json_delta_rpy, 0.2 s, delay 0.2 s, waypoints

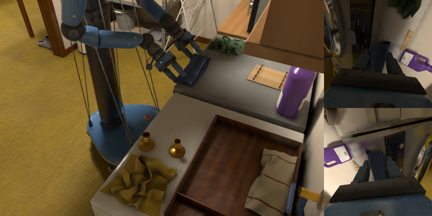R 401 -76 867, 77 0 -64, -64 0 -77, 50. L 402 142 867, 76 0 -64, 64 0 76, 50. Base. Camera 807 -1042 1610, -34 66 -67, 89 46 0

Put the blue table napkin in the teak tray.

{"right": {"position": {"x": -2.7, "y": 0.9, "z": -2.0}, "rotation": {"roll": -0.2, "pitch": 0.4, "yaw": 0.0}, "grip": 0.38}, "left": {"position": {"x": -4.5, "y": -0.1, "z": -2.0}, "rotation": {"roll": 0.4, "pitch": 0.4, "yaw": 0.0}, "grip": 0.38}, "base": {"forward": 0.1, "left": -0.7, "turn_left": 0.0}}
